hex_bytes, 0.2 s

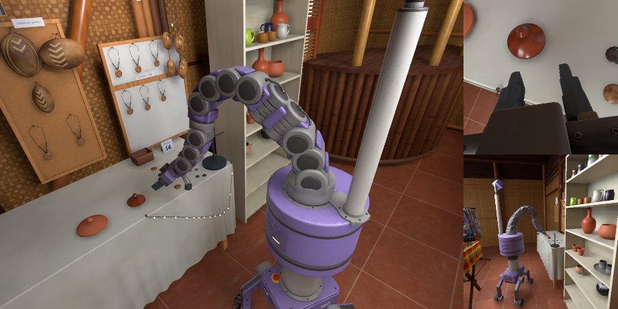R -346 676 874, -72 66 21, 29 0 96, 44. Base. Camera 1521, -2 52 85, 100 4 0

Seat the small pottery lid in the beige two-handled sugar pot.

7D274E9DF7FE9777EF878800800800
